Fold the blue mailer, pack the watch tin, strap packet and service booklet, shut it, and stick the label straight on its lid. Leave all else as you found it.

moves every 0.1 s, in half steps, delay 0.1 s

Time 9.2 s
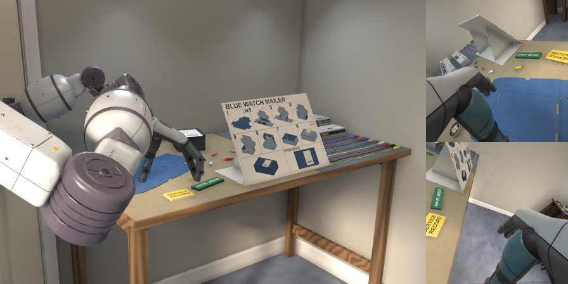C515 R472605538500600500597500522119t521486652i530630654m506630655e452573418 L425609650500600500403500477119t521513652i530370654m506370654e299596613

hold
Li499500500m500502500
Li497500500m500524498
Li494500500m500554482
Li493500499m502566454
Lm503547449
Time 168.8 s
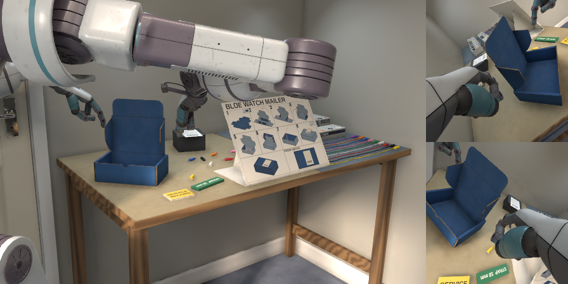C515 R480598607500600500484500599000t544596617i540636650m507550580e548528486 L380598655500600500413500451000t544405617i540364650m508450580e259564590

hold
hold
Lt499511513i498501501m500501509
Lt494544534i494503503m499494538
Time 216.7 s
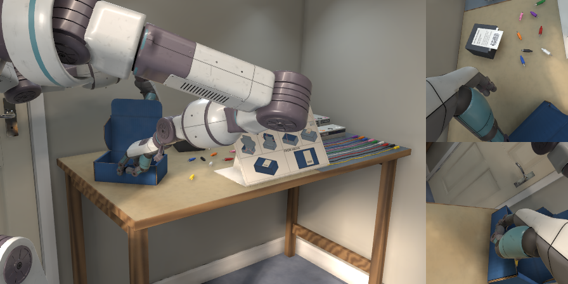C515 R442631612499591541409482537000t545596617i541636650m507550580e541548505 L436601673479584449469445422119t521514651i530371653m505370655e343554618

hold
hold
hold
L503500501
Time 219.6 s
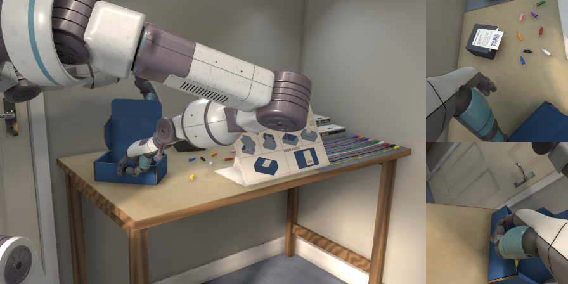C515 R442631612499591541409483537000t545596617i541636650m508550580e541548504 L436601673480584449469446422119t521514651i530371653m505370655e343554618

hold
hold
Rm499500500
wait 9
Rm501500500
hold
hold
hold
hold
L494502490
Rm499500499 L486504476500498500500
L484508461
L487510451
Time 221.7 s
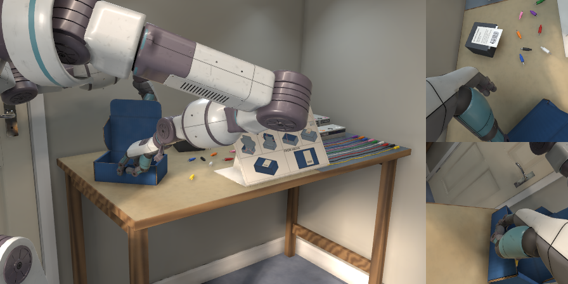C515 R442631612499591541409482537000t545596617i541636650m507550580e541548504 L434602668480584450469446422119t521514652i530371653m505370655e338558618

L490516444t501500500
L491524441
R500502500i499500500m500499501 L493532442
L493534451
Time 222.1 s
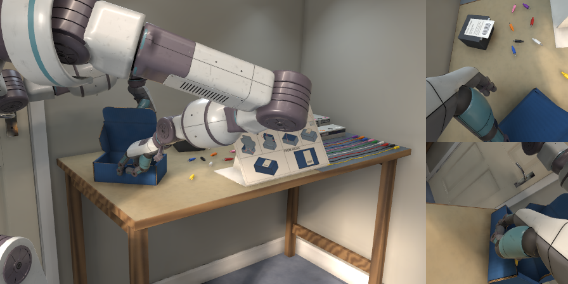C515 R442631612499591541409482537000t545596617i540636650m507550579e541548504 L431607656480584449469446422119t521515651i530371653m505370655e332565615

L494524470
Lt502498501
Rm501501500
Lt501497500
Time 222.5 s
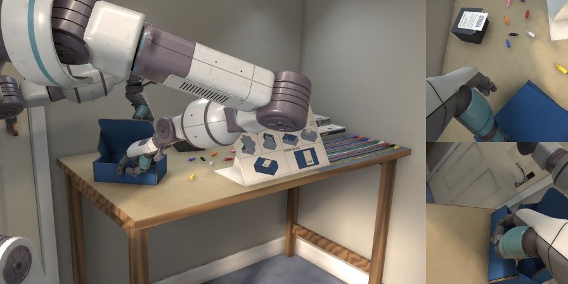C515 R442631612499591541409483537000t545596617i540636650m507549580e541548504 L431609653480584449469445422119t522515651i530371653m505370655e330567613

Lt501498500
R495500487e503496497 L502508488496498502500t501500499
R482500451500498500500 L502530462483498507500t502504499e512512493
R481498417500496500500 L499542446480498508500t502505498e510520487
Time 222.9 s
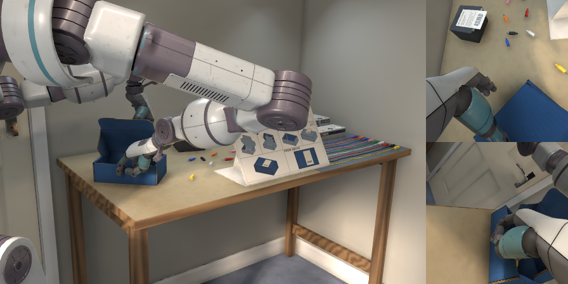C515 R440632607499591541408483536000t545596617i540636650m508550580e541548502 L431612649479580444471440425119t522516650i530371653m505370655e331569613

R502492400m499500500 L498528458496500502500t501505498
R521482403497500499500 L496514476517500493500t500501499
R522464426490502496500 L492510482529500490500t499500500
R516446459484504492500 L492516480532500489500t499500501
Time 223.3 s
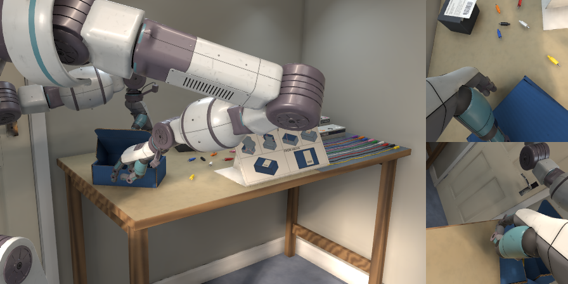C515 R443627588500592538408485536000t545596617i540636650m507550580e545541487 L430616642480584450470446421119t522522647i530371653m505370655e326573610

R511432491478504489500 L491520482533500486500t498499501
R505428517476504488500 L491522482535500486500t498498501
R493432542475504487500 L493524483535500486500t498496501
R488450561475504487500 L495520487530500488500t498497501
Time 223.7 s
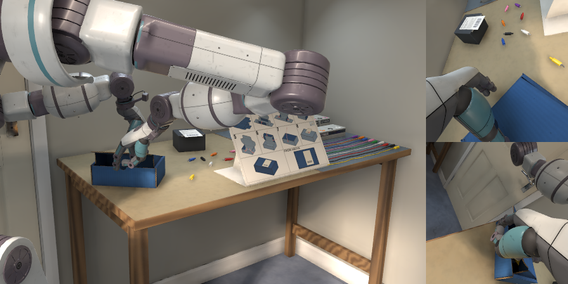C515 R444613589509597523409498540000t545596617i540636650m507550580e546536494 L429621640489595472466470411119t522522648i530371653m505370655e315578605

R496478580478504488500 L495512493517500493500t498499500
R504496578485502491500
R505502550491502495500
R504500520499504498500i496502499 Lt503499501
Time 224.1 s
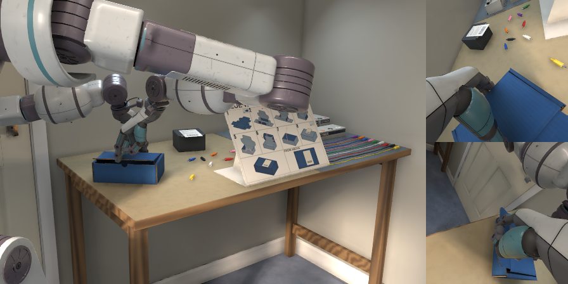C515 R444611601515598511409510539000t545596617i546635650m507550580e542540511 L429622640492597479465477409119t518522647i530366652m505370655e312580604

R503498507i495502499 Li500505502
Ri492502499 Lt504499501i500506502
R508496503502502499500i494502500 L499506498500500500500t505498500i500508503
R522492495500494500500i493502500 L502504504496500502500t505496501i500510504
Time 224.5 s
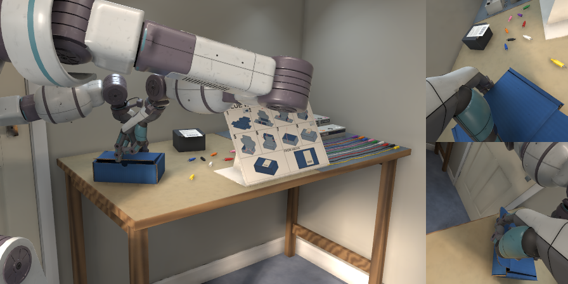C515 R445611600516598512408510538000t545596617i543637649m507550580e542540510 L429621640492597478465477409119t520522647i530365651m505370655e312580604

R530484494501490502500i493501500e512472478 L502502506496500502500i500511504
R520478507i494500500 Lt503495503i500511504
R507484523i500499500 L500502500t501496502
R501506539500500500500i503499500 L498502501500500500500t501495502
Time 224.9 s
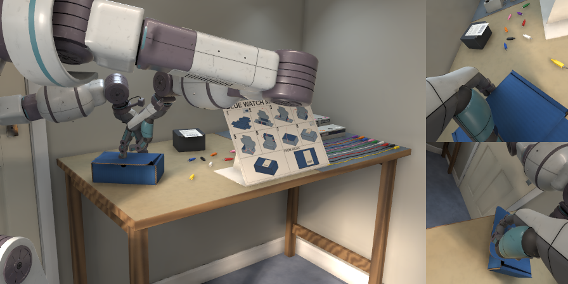C515 R448607602514598513407509535000t545596617i537637649m507550580e543536509 L429621640491597477466475410119t523519649i530375655m505370655e313579604

R503534540 L499502503t501494502i500501500
R501558519 Lt500494502i499500500
R501566502 Lt499495502i499498499
R502560499 Lt499495502i500495499
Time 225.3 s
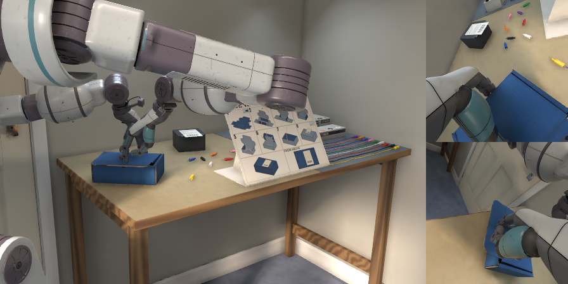C515 R449619607514598513407509534000t545596617i540637649m507550580e541541513 L429622640491597476466475410119t523513652i529375655m505370655e313579604

R500546504 L500498500498500501500t499500501
R500540511i500499501 L500498504493500503500t499502500i501495499
R501528517 L502494510485500506500
R505510522 L504490516480500508500e530478520
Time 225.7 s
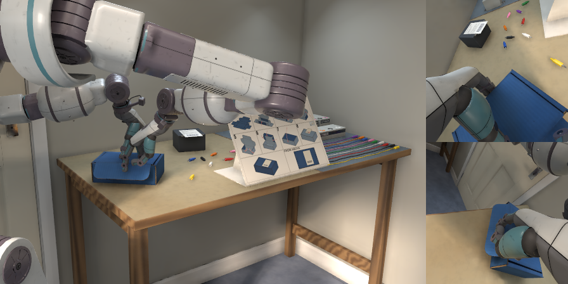C515 R448624608512598513406507534000t545596617i542639648m507550580e540544513 L429621640489595471466469411119t522514652i530369653m505370655e315578605

R505494522i497496502 L506488515474500511500
R505480517i496495502 L505486513472500511500i500502501
R504468516i495495502e500482515 L506486510470500510500
R502460516i495496502 L505486513470500510500
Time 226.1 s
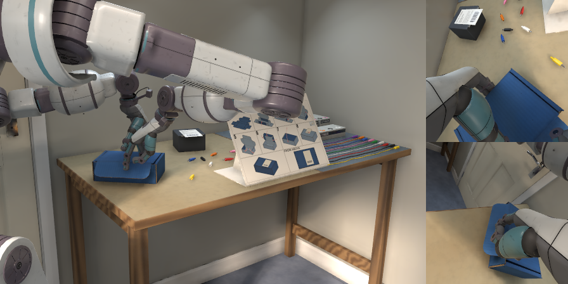C515 R449618612513598513406508534000t545596617i541635650m507550580e540543516 L430617643482585450470447421119t522514652i530368653m505370655e324574609

R502458514i496497501 L506488515472502511500i500505502
R502460514 L507490517474502511500
R501464519i499500500 L505492513478500509500
R501480523 L503494507487500505500e522480511
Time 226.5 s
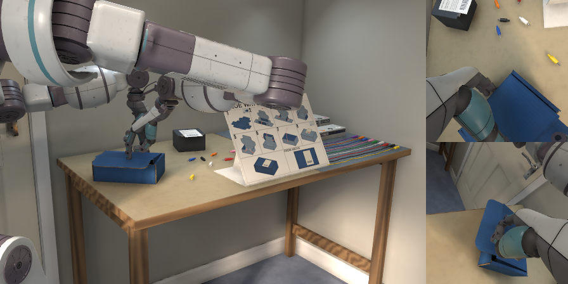C515 R449611616514598513406509534000t545596617i538634651m507550580e540540518 L431615645476573436474431432119t522514652i530371654m505370655e334569612

R501496523i500501500 L501498502e501480513
R500508522i500501500 L499500498504500498500e487484510
R501512519i500501499 L498502496e483492507
Ri501501499 L498500496504500498500e488496503
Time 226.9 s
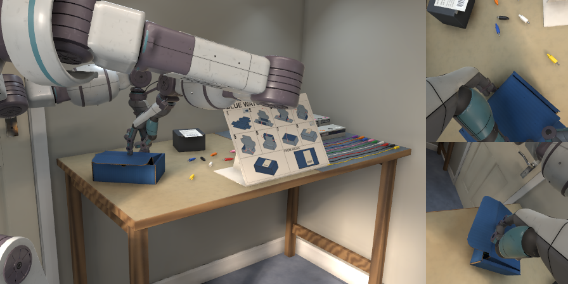C515 R449611620514598513407509534000t545596617i538635650m507550580e538540522 L431614645476573437474432431119t522514652i530372654m505370655e333566614

hold
R502500499 Li499500500
Ri501500500 Li500499500
Ri501500500
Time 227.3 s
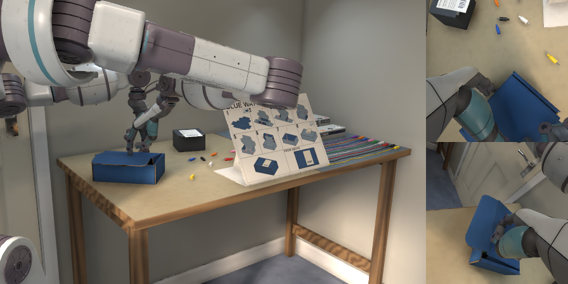C515 R450612620514598513407509535000t545596617i539636649m507550580e538541522 L431615645476574437474433431119t522514652i529372654m505370655e332566614

Li500499499
Ri501500500 L498502501i500498499
Li500497499
hold
Li500495498
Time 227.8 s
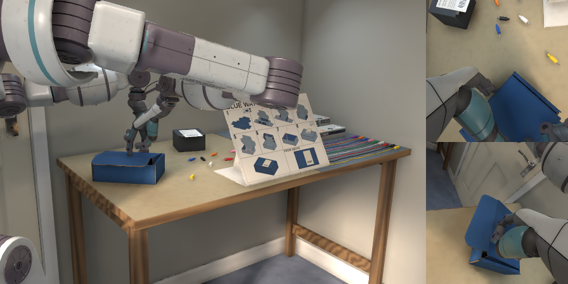C515 R450612620514598513407509535000t545596617i540636649m507550580e538541522 L431615645476574437474433431119t522514652i530373654m505370655e332566614

Ri501499501 Li500498499
R499500498 Li500499500
R498496475499502498500 L489504494509496496500
R498492447499506498500 L478510483525492492500
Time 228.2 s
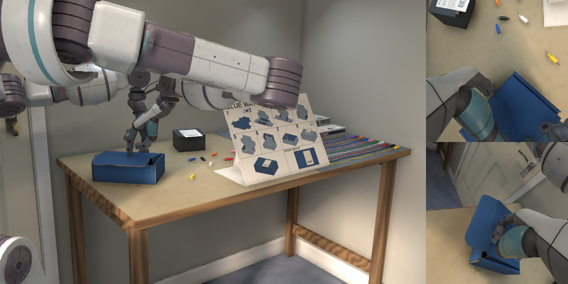C515 R450612620514598513407509535000t545596617i540636650m507550580e539540520 L431615645476575438474433430119t522514652i530372654m505370655e330566614

R494500433500506500500i501500500 L476512478532492489500
R493512436 L486510477534496488500
R495530452i500501500 L495516483532500489500
R499544470i500501499e502506484 L497520486532500489500
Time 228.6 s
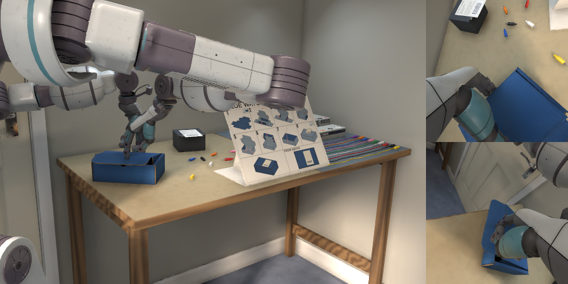C515 R448614605515598513408509538000t545596617i541637650m507550580e542540511 L427618641486590459472457414119t522514652i530370653m505370655e317571610

R500550485496500500500e497510499 L497518488529500490500
R500550494494500500500i499500499e494516507 L497512488522500491500
R498550496492500501500i499498500e490520513 L497508493515500494500
R499550498489500500500i499498501 L498504496
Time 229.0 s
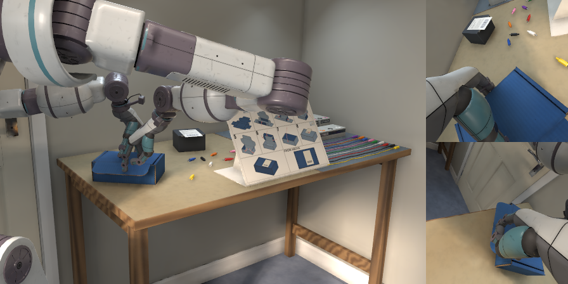C515 R448624603514599508408510538000t545596617i540638648m507550580e541543512 L427622640492597476470475408119t522514652i530369653m505370655e310575607

R501548502489498500500 L501500502498500501500
R502546506491500499500i499497501 L502502504493500503500
R503526514495500498500i499497501 L501496508484500504500
R502504516 L502488510477500507500i500502501
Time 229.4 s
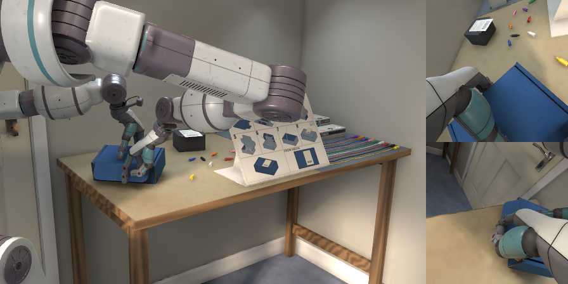C515 R448633603513599503407511536000t545596617i541635649m507550580e539547515 L427622640491596473470472409119t522514652i530368653m505370655e311574608

R503484518499502498500i498499501 L505484511473502509500
R503472518 L507484512471502510500i501505502
R503462523i496502500 L505488511470500510500i501506502e542478517
R503460523 L505488511471500510500i501507503m501502500
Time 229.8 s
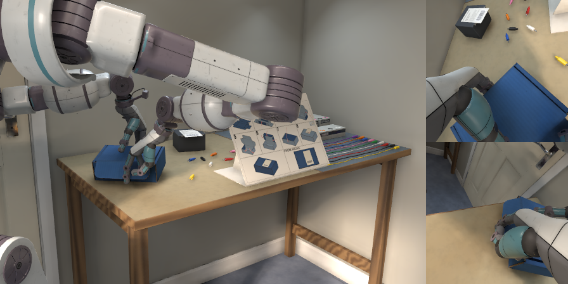C515 R449629606514599502407513535000t545596617i542633651m507550580e538545517 L427618642485588455472453416119t522514652i529366652m505369655e319570611

R501472519i496504499 L504494505481502506500i501509503
Ri496503499
R500494504i496503499m501500500 L500500494i501509503
Li502508503
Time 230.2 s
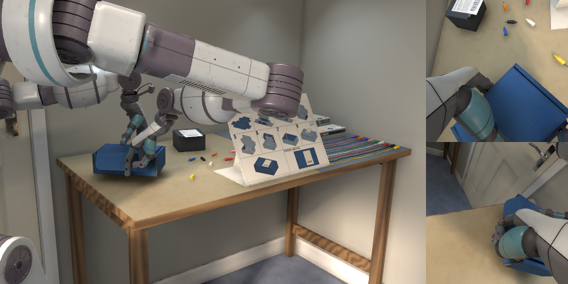C515 R449625608514599502407513535000t545596617i540635650m507550579e538544518 L428616644482582446475443422119t522514652i529369653m506370655e323569613

Ri497503498m501501501
Lm500499500
Ri498503498 Li502508503
hold
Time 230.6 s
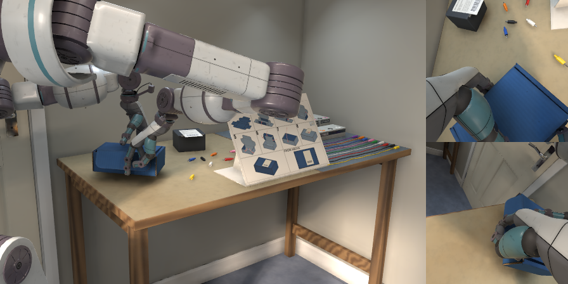C515 R449625608514599502407513535000t545596617i539636649m508550580e539544518 L428616644482582446475443422119t522514652i529369653m506370655e323568613

Ri499502500 Li503509503
R500500504i499501500m500500501 L501502493
R500508504i499501500 L501512493i502510503
R500518504i499502499 L501522493i502511504
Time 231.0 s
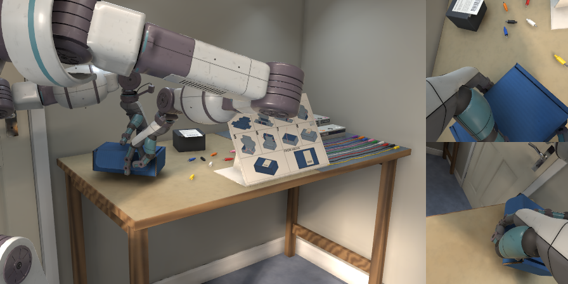C515 R449625608514599502407513536000t545596617i539636650m508550580e538545518 L428616644482582446475443422119t522514652i530368653m506370655e323569612

R500524504i500502499 L501528493
R500522506 L502524495i501512504
R500518506m500501501 L502520495
R500512504 L502516495i501513504
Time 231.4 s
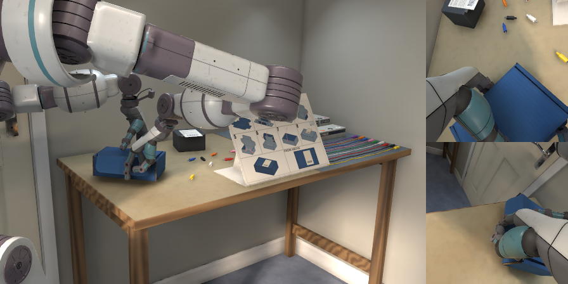C515 R449630608514599502407512536000t545596617i540636649m508550580e538547518 L427622644482582446475443422119t522514652i530368653m506369655e323571611

R497506493e501496497 L500508500
R495498478i499502500e506490489 L498500505497502499500
R496490469 L500478511494498500500
R496484465i499501500 L503458514488494503500
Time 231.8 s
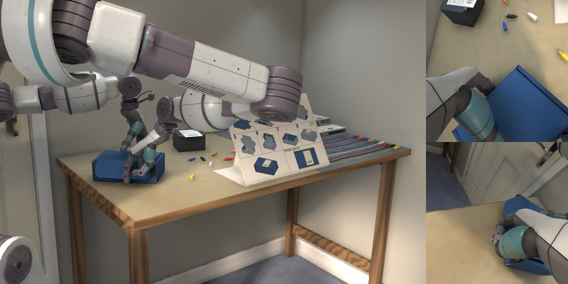C515 R449631605514599502407512536000t545596617i540638649m508551581e539546516 L427622645482582445475442422119t522514652i531376655m506369655e324570611

R496476465 L508436514488492503500i500502501
R498476468m500499499 L506430508491492504500i499499500
R498484479i500499500 L501446497494494502500i499494498
R499494492i501498500 L499464492i499492498e499484509
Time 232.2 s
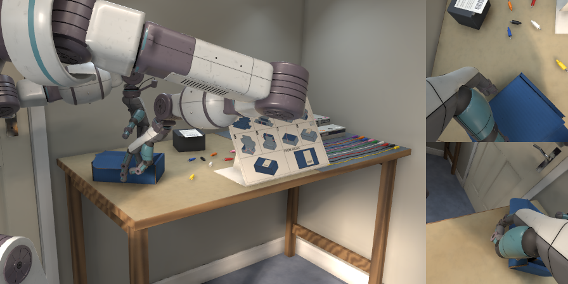C515 R448626598514599502408512536000t545596617i539638649m508550580e541543511 L428608647484577438481436425119t522514652i531377656m506369655e327565614

L500484494i499493498e497490508
L500494500
hold
hold
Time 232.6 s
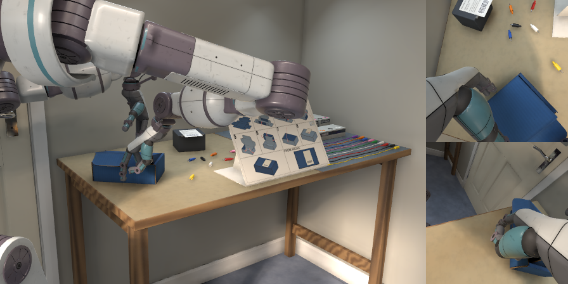C515 R448627597514599502408512536000t545596617i540636649m508550580e541543511 L428606646485577438481436426119t522514652i530371654m506369655e327564615

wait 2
Rm499501500
R498500501
hold
Rm500500501
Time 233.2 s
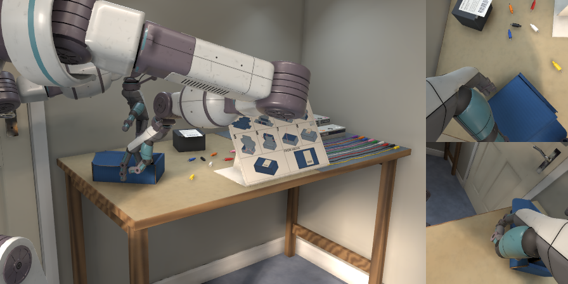C515 R448626598514599502408512536000t545596617i540636649m507550580e541543511 L428606646484577438481436426119t522514652i530371654m506369655e327564615

hold
hold
hold
Rm501500500
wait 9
Rm499499500
hold
hold
hold
Rm500500499
hold
hold
Rm501501500
Lt500494502i500503501m500501500
R500494500498500501500 L500504504496500502500t500491502i500506501m500505500
R499488498496498502500 L500508511493498503500i500506501
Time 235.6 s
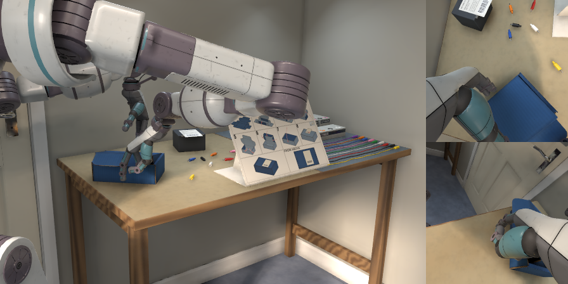C515 R448626597514599502408512536000t545596617i540636649m508550580e541543511 L428606646484576437481435426116t522509653i530374655m506371655e327564615

R500482500 L501512513t499495500i500504500m500504500
R502480504m500500501 L501516508i500503500m500504500
R501480508 L500518506m499504500
R500484511 L500518504m499504500
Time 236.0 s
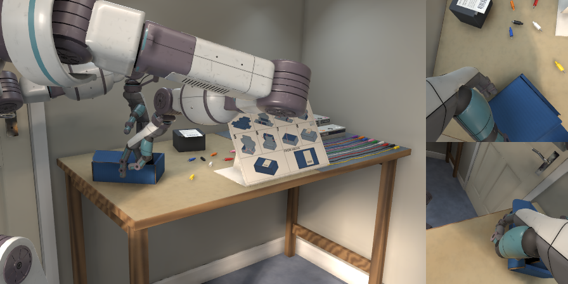C515 R448622598513599501407512535000t545596617i540636649m508550580e541542512 L428609648484574435482433428106t521504653i530379655m506376655e329564615

R501490513 L500516500t500497500i500501500m499500500
R501496513 L500512496t500501500i500499500m501500500
R501498508 L500506496t500501500i500500499m500501500
Rm499500500
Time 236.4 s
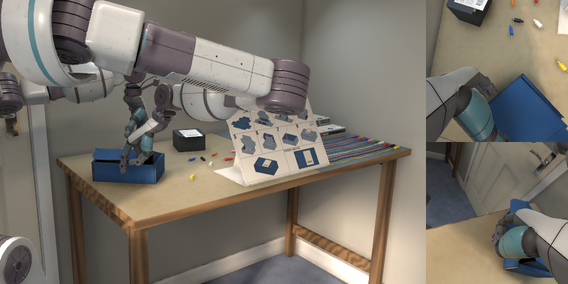C515 R448620600513599501407512535000t545596617i540636649m508550580e541542513 L429612648484574435482433428104t521503653i529379655m506378655e329565614

hold
Lm500501500
Li500500501
R497492497 L499502498
R494482492499502498500 L498504496
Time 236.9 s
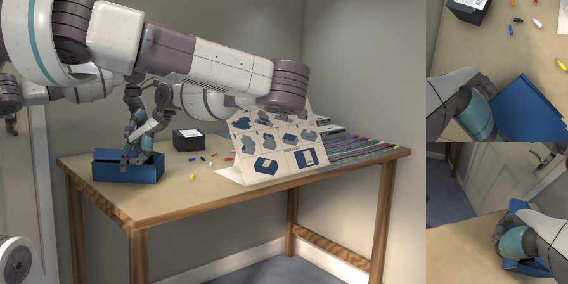C515 R448620600513599500407512535000t545596617i540636649m507550580e541541513 L428612647484575435482433428104t521504653i530380655m506379655e329565614

R494476496m501500500 L499502498496500500500
R498476505 L501498502492502501500
R501488519 L502498504
R505504528e495498519
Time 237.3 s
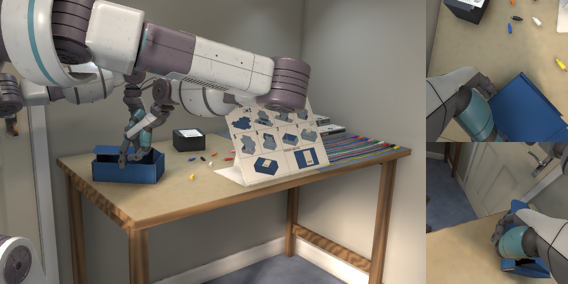C515 R447615600514599500408513536000t545596617i540636649m508550580e541540514 L428612647483572433482431430104t521504653i529380655m506380655e330565614

R504512531
R503512533
R502508536503500501500i499500501 Li501502500
R504502537504502500500m499500500
